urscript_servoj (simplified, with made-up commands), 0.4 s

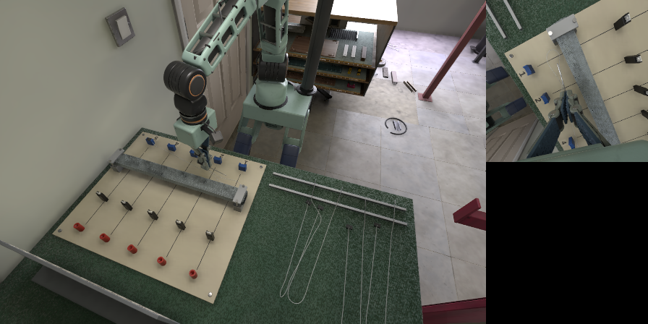R joints -10 20 -23 97 9 65 84, 500 -71 83, 0 1 -100, 98 -18 0, 0. Torso joints 236. Base. Camera 873 201 644, -58 -23 -78, -35 94 -2
servoj([-0.1720, 0.3419, -0.4068, 1.6923, 0.1538, 1.1408, 1.4702])
rq_move(255)
set_torso([0.236])
set_base([0.000, 0.000, 0.0000])

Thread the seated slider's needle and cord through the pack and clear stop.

servoj([-0.0940, 0.4424, -0.5988, 1.5967, 0.2622, 1.1832, 1.8563])
set_base([0.000, 0.000, 0.0001])
